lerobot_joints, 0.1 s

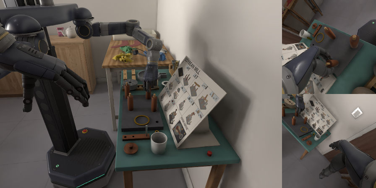R joints 75 90 -42 60 94 -107 -45, 440 -510 1094, 0 0 -100, 82 57 0, 96, tips 15 -12 123, 21 106 124, 4 106 125, -13 107 122, -28 104 102. L joints 24 89 -98 70 107 -67 -49, 524 67 841, 0 27 -96, 1 96 27, 26, tips 15 -26 125, 25 -67 126, 6 -67 126, -10 -41 66, -22 -39 59. Torso joints 498. Base. Camera 707 -766 1301, -23 83 -51, 97 26 -1
{"right_j1.pos": 75.3, "right_j2.pos": 89.9, "right_j3.pos": -42.2, "right_j4.pos": 60.2, "right_j5.pos": 94.3, "right_j6.pos": -106.7, "right_j7.pos": -44.5, "right_grip.pos": 100, "right_thumb_x.pos": 15.0, "right_thumb_y.pos": -12.0, "right_thumb_z.pos": 123.1, "right_index_x.pos": 21.1, "right_index_y.pos": 105.6, "right_index_z.pos": 124.2, "right_middle_x.pos": 4.0, "right_middle_y.pos": 106.3, "right_middle_z.pos": 125.3, "right_ring_x.pos": -12.5, "right_ring_y.pos": 106.7, "right_ring_z.pos": 121.6, "right_little_x.pos": -28.1, "right_little_y.pos": 104.4, "right_little_z.pos": 102.2, "left_j1.pos": 24.1, "left_j2.pos": 88.7, "left_j3.pos": -97.8, "left_j4.pos": 70.4, "left_j5.pos": 107.2, "left_j6.pos": -67.4, "left_j7.pos": -48.7, "left_grip.pos": 27, "left_thumb_x.pos": 14.5, "left_thumb_y.pos": -25.7, "left_thumb_z.pos": 124.6, "left_index_x.pos": 24.7, "left_index_y.pos": -66.6, "left_index_z.pos": 125.9, "left_middle_x.pos": 6.3, "left_middle_y.pos": -67.2, "left_middle_z.pos": 126.3, "left_ring_x.pos": -9.8, "left_ring_y.pos": -40.6, "left_ring_z.pos": 66.2, "left_little_x.pos": -21.6, "left_little_y.pos": -38.9, "left_little_z.pos": 59.3, "t1.pos": 497.7, "forward.pos": 0.0, "left.pos": 0.0, "turn_left.pos": 0.0}

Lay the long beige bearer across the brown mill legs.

{"right_j1.pos": 75.3, "right_j2.pos": 89.9, "right_j3.pos": -42.1, "right_j4.pos": 60.3, "right_j5.pos": 94.4, "right_j6.pos": -106.7, "right_j7.pos": -44.4, "right_grip.pos": 100, "right_thumb_x.pos": 14.9, "right_thumb_y.pos": -12.0, "right_thumb_z.pos": 123.1, "right_index_x.pos": 21.1, "right_index_y.pos": 105.6, "right_index_z.pos": 124.3, "right_middle_x.pos": 3.9, "right_middle_y.pos": 106.3, "right_middle_z.pos": 125.3, "right_ring_x.pos": -12.6, "right_ring_y.pos": 106.7, "right_ring_z.pos": 121.6, "right_little_x.pos": -28.2, "right_little_y.pos": 104.3, "right_little_z.pos": 102.2, "left_j1.pos": 24.4, "left_j2.pos": 88.5, "left_j3.pos": -97.7, "left_j4.pos": 70.5, "left_j5.pos": 107.2, "left_j6.pos": -67.8, "left_j7.pos": -49.4, "left_grip.pos": 11, "left_thumb_x.pos": 16.5, "left_thumb_y.pos": -46.7, "left_thumb_z.pos": 117.6, "left_index_x.pos": 22.6, "left_index_y.pos": -56.6, "left_index_z.pos": 122.9, "left_middle_x.pos": 5.3, "left_middle_y.pos": -57.2, "left_middle_z.pos": 121.3, "left_ring_x.pos": -9.8, "left_ring_y.pos": -40.6, "left_ring_z.pos": 63.2, "left_little_x.pos": -20.5, "left_little_y.pos": -39.9, "left_little_z.pos": 57.3, "t1.pos": 497.7, "forward.pos": 0.0, "left.pos": -0.1, "turn_left.pos": 0.0}
